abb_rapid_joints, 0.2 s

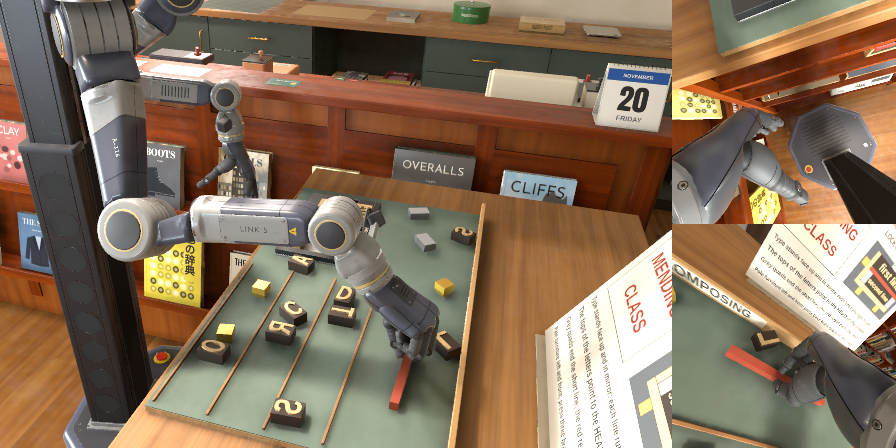R joints 55 36 -49 71 20 -57 10, 577 -411 33, 3 -1 -100, 95 -30 3, 1, tips 15 35 124, 16 58 125, 7 43 71, -10 40 64, -21 39 57. L joints 20 -42 -15 125 -1 -80 1, 164 126 -9, -52 -22 -82, -84 -4 54, 96, tips 15 12 123, 21 -106 124, 4 -106 125, -13 -107 122, -28 -104 102. Torso joints 671. Base. Camera 492 -1079 645, -4 86 -51, 100 6 3
T_ROB_R: MoveAbsJ [54.5,35.5,-48.8,71.1,19.8,-57.4,9.9], vmax, fine, tool0;
T_ROB_R: g_MoveTo 0.8;
T_ROB_R: Set_thumb [15.3,34.7,123.9];
T_ROB_R: Set_index [16.5,57.6,125.3];
T_ROB_R: Set_middle [6.6,43.3,71.5];
T_ROB_R: Set_ring [-9.8,40.2,63.6];
T_ROB_R: Set_little [-21.0,39.3,57.1];
T_ROB_L: MoveAbsJ [19.7,-42.2,-15.3,125.0,-0.5,-80.0,0.5], vmax, fine, tool0;
T_ROB_L: g_MoveTo 96.0;
T_ROB_L: Set_thumb [15.1,12.0,123.1];
T_ROB_L: Set_index [21.1,-105.7,124.2];
T_ROB_L: Set_middle [4.0,-106.2,125.3];
T_ROB_L: Set_ring [-12.5,-106.9,121.5];
T_ROB_L: Set_little [-28.1,-104.4,102.2];
Set_torso [671.3];
Set_base [0.0,0.0,0.0];

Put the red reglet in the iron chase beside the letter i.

T_ROB_R: MoveAbsJ [54.7,36.3,-48.3,73.0,20.2,-59.8,9.9], vmax, fine, tool0;
T_ROB_R: g_MoveTo 0.0;
T_ROB_R: Set_thumb [16.3,46.0,120.5];
T_ROB_R: Set_index [18.1,47.9,122.3];
T_ROB_R: Set_middle [6.6,43.3,68.4];
T_ROB_R: Set_ring [-9.8,40.2,60.6];
T_ROB_R: Set_little [-20.0,39.3,55.1];
Set_base [0.1,0.0,0.0];
